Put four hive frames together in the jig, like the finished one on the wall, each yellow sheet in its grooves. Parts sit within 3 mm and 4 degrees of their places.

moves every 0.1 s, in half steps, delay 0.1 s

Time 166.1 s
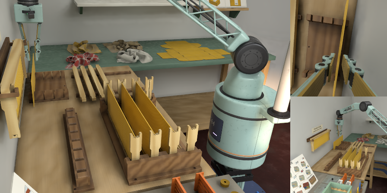C525 R367609588496600497405495469022e484495574

hold
hold
R500512500
R500524500
R498538499
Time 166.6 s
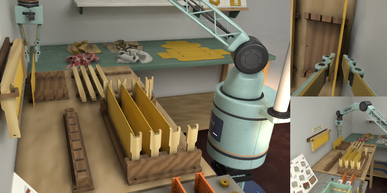C525 R367611588494600498405494469022e484495573

R496544499
R496540499
R498530499
R500514500
R500508500500500500478
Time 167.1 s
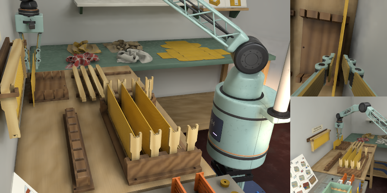C525 R367620588495600498405494469022e482499573

hold
R500502500
R500502500
hold
hold
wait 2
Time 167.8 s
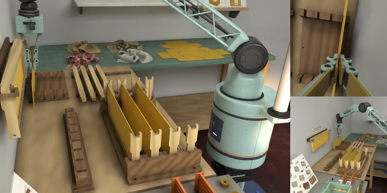C525 R367621588495600498405494469001e482499574

hold
R500486500
R502468501
R504438501
R506418500
R511416497
R522428490
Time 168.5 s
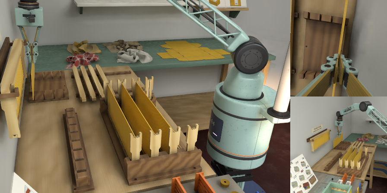C525 R367610588494600498405494469001e485495573

R548440475
R574444461
R592450450
R597460445
R600468444
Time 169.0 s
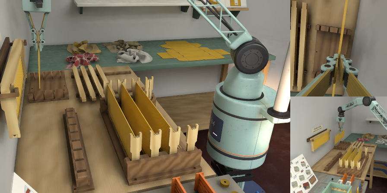C525 R381594581493600498405492469001e500476568

R600472444500500494500
R601474442
R600476444499500491500
R600478444
R600480444
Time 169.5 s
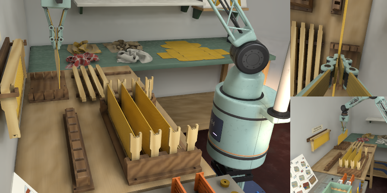C525 R407587565493600499405493469001e521457559

R602480443
R601480442
R601482442498500493500
R601484442
R601484442
